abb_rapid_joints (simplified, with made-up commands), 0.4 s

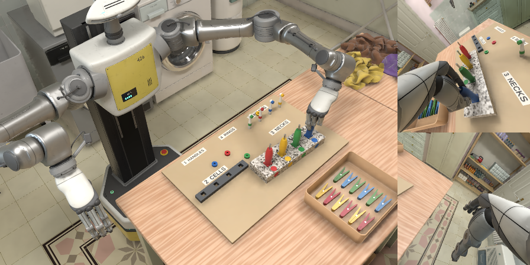R joints 47 96 -19 100 -95 82 -149, 553 -453 250, 0 0 -100, 98 -17 0, 104, tips 9 -10 133, 25 112 135, 7 113 135, -11 113 131. L joints 81 61 -68 65 127 -77 -63, 731 328 111, 0 -1 -100, -15 99 -1, 11, tips 15 -32 134, 17 -69 135, 7 -48 67, -11 -47 60. Torso joints 619. Base. Camera 1128 -572 1076, -51 45 -73, 70 71 -6
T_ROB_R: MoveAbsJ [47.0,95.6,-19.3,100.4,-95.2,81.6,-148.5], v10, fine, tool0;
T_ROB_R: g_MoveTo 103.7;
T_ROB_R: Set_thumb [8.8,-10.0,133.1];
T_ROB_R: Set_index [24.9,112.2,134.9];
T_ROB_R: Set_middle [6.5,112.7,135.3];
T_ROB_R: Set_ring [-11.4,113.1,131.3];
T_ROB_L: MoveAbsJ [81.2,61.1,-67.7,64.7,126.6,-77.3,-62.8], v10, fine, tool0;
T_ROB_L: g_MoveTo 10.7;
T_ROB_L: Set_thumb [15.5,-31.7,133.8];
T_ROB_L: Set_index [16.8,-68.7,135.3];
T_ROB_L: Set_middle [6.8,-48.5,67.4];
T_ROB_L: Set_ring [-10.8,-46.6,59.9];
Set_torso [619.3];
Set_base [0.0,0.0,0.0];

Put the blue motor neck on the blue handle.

T_ROB_R: MoveAbsJ [47.0,95.8,-19.2,100.6,-95.1,81.6,-148.4], v10, fine, tool0;
T_ROB_L: MoveAbsJ [85.7,46.3,-66.1,37.2,125.6,-103.5,-94.1], v300, fine, tool0;
T_ROB_L: g_MoveTo 0.0;
T_ROB_L: Set_thumb [16.4,-44.4,129.8];
T_ROB_L: Set_index [18.6,-55.9,131.6];
T_ROB_L: Set_ring [-10.8,-45.9,60.1];
Set_base [-0.1,0.1,0.1];
